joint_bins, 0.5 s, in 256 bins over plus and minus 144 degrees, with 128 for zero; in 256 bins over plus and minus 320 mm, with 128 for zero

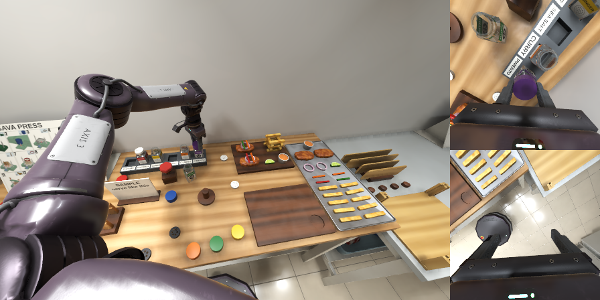R joints 7 130 -15 105 -72 37 103, 362 -506 269, 0 0 -100, 0 -100 0, 110. L joints 106 33 -132 59 -68 28 -93, 609 353 105, 0 1 -100, 48 87 1, 46. Torso joints 766. Base. Head 20 44. Camera 132 27 620, 67 25 -70, 34 -94 0

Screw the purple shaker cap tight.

128 128 128 128 128 128 128 255 129 128 127 129 129 128 91 92 128 128 128 128 128 128
